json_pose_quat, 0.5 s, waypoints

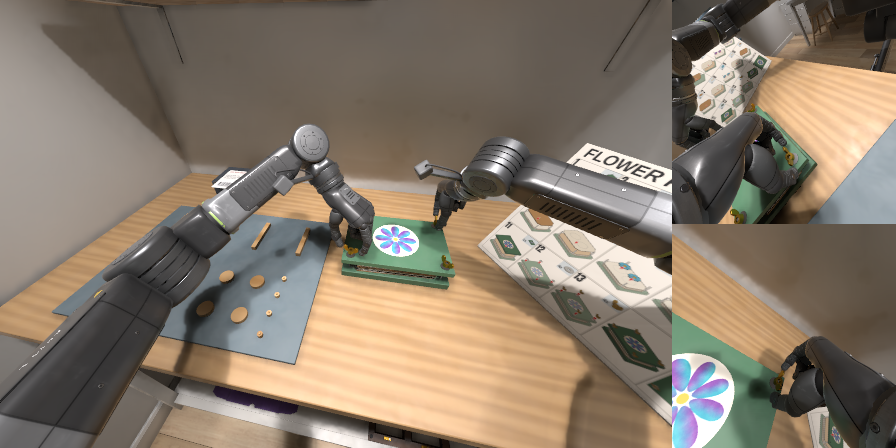R 618 -256 85, 3 1 -100, 98 -21 2, 23, tips 14 20 124, 15 73 126, 6 44 73, -10 40 64, -22 39 56. L 521 -33 85, -4 -1 -100, 49 87 -3, 23, tips 15 -20 124, 15 -74 125, 6 -44 72, -10 -40 62, -22 -40 57. Base. Head 0 30. Camera 178 -1 439, 76 0 -65, 0 -100 0
{"right": {"position": [0.618, -0.256, 0.085], "rotation": [0.004, 0.777, 0.630, 0.014], "gripper": 0.023, "thumb": [0.014, 0.020, 0.124], "index": [0.015, 0.073, 0.126], "middle": [0.006, 0.044, 0.073], "ring": [-0.010, 0.040, 0.064], "little": [-0.022, 0.039, 0.056]}, "left": {"position": [0.521, -0.033, 0.085], "rotation": [0.017, -0.251, -0.968, 0.010], "gripper": 0.023, "thumb": [0.015, -0.020, 0.124], "index": [0.015, -0.074, 0.125], "middle": [0.006, -0.044, 0.072], "ring": [-0.010, -0.040, 0.062], "little": [-0.022, -0.040, 0.057]}, "base": [0.000, 0.000, 0.000], "head": [0.001, 0.517]}

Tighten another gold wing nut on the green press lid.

{"right": {"position": [0.617, -0.254, 0.085], "rotation": [0.005, 0.766, 0.642, 0.013], "gripper": 0.022, "thumb": [0.014, 0.021, 0.124], "index": [0.015, 0.072, 0.126], "middle": [0.006, 0.044, 0.075], "ring": [-0.010, 0.041, 0.066], "little": [-0.021, 0.039, 0.059]}, "left": {"position": [0.522, -0.034, 0.099], "rotation": [0.018, -0.238, -0.971, 0.010], "gripper": 0.014, "thumb": [0.015, -0.025, 0.124], "index": [0.016, -0.068, 0.125], "middle": [0.006, -0.043, 0.073], "ring": [-0.010, -0.040, 0.065], "little": [-0.021, -0.039, 0.059]}}
